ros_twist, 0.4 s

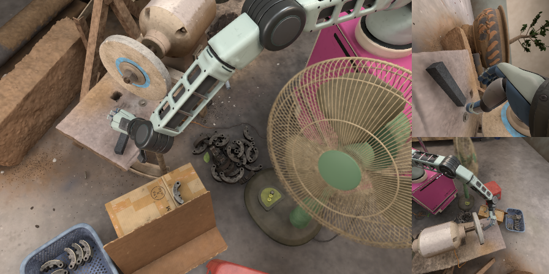R 1118 -39 473, -8 -60 -80, 87 -43 23, 55, tips 13 5 105, 18 73 106, 3 74 105, -10 74 102, -23 73 92. Camera 1014 559 1362, -13 -48 -87, -97 24 1

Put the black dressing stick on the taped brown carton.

twist: {linear: {x: 0.015, y: -0.022, z: -0.060}, angular: {x: -0.07, y: 0.11, z: 0.06}}
gripper: {position: 0.056}
thumb: {thumb_x: 0.000, thumb_y: 0.000, thumb_z: 0.000}
index: {index_x: 0.000, index_y: 0.000, index_z: 0.000}
middle: {middle_x: 0.000, middle_y: 0.000, middle_z: 0.000}
ring: {ring_x: 0.000, ring_y: 0.000, ring_z: 0.000}
little: {little_x: 0.000, little_y: 0.000, little_z: 0.000}
